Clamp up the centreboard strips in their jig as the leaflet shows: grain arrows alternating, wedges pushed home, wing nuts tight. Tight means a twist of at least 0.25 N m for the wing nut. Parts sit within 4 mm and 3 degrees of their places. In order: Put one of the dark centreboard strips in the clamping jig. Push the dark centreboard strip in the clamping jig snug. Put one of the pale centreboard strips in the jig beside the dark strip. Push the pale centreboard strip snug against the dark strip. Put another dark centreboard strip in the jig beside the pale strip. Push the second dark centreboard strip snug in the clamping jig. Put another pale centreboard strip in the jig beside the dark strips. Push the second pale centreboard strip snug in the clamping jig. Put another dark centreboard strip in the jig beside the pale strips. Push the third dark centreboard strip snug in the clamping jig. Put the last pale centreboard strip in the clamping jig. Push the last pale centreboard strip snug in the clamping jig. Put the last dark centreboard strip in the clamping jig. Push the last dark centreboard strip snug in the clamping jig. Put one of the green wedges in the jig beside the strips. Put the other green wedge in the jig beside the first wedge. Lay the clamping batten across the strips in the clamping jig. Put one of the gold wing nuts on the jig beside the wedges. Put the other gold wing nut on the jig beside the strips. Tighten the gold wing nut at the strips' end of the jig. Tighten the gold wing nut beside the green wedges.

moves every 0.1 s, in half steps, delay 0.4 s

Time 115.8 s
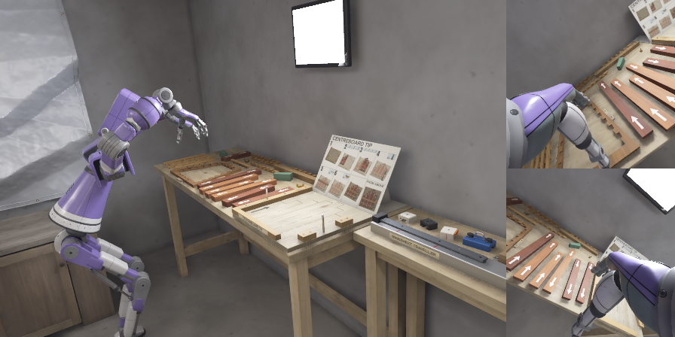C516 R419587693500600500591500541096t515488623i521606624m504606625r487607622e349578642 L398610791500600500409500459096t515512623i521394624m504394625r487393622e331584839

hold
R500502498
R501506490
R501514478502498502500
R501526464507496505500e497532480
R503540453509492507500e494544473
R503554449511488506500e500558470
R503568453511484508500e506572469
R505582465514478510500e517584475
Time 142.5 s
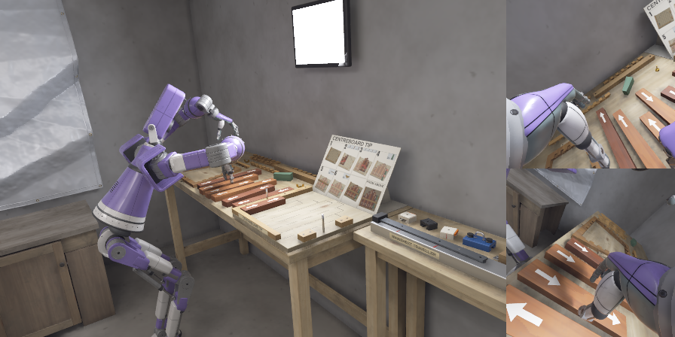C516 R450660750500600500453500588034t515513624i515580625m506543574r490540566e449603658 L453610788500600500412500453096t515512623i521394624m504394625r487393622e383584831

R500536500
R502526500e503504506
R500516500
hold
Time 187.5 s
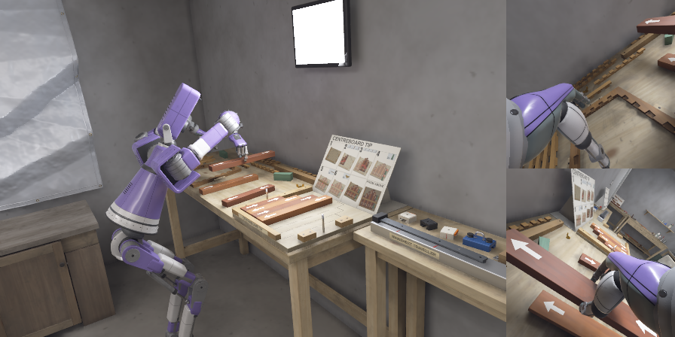C516 R472641776500600500549500413026t515519624i514575625m506545562r490543556e457584727 L416639845500600500412500452096t515512623i521394624m504394625r487393622e323615840

R554498383t504528492i502473492e522498388
R554498383e518510386
R554498385
R554498385498502500500t505527493
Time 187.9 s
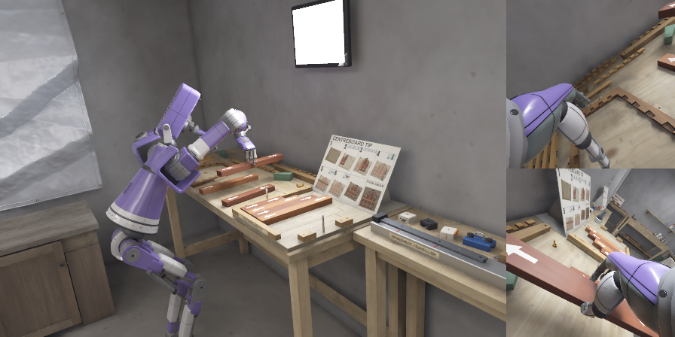C516 R483641752500600501549501413026t512519624i516575625m506545562r490543556e465577704 L416639844500600500412500452096t515512623i521394624m504394625r487393622e323616840

R554498383
R552498385i504474493
R554498383t502526493i504475493e489542397
R555498381e485554399
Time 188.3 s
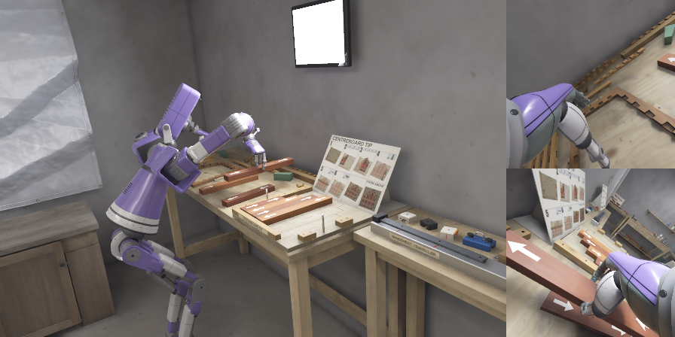C516 R494641727500600501549501413026t513519624i514575625m506545562r490543556e468578680 L416639844500600500412500452096t515512623i521394624m504394625r487393622e323616840

R555498381i503476494e485566407
R556498383e478558418
R554498385e476556429
R554498385i502475493
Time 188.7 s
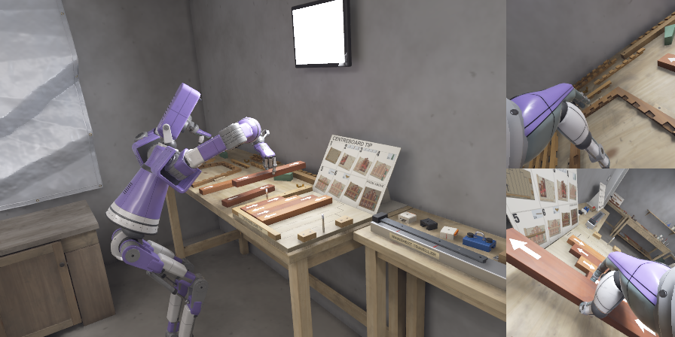C516 R505641704499600501549501413026t515519624i515575625m506545562r490543556e467585658 L416639844500600500412500452096t515512623i521394624m504394625r487393622e323615840

R554498383
R556498385
R556498385e479540465
R556498385e484536474
